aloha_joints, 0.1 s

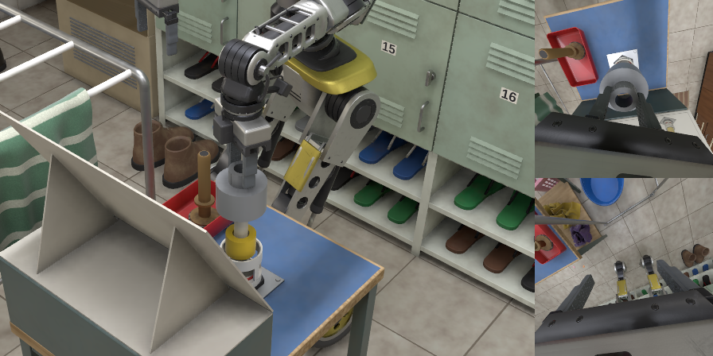R joints 106 10 -85 88 -74 98 -100, 403 25 247, 0 0 -100, 0 -100 0, 110. L joints -56 141 26 35 137 -91 153, 523 511 254, 0 0 -100, 13 99 0, 42. Torso joints 374. Camera 1201 1475 1147, -48 -63 -61, -81 58 4
[-0.977, 2.455, 0.446, 0.614, 2.392, -1.584, 2.675, 0.38, 1.850, 0.168, -1.487, 1.536, -1.298, 1.707, -1.744, 1.00, 0.374]

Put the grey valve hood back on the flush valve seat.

[-0.980, 2.442, 0.436, 0.656, 2.394, -1.544, 2.766, 0.29, 1.850, 0.168, -1.487, 1.536, -1.298, 1.707, -1.743, 1.00, 0.374]
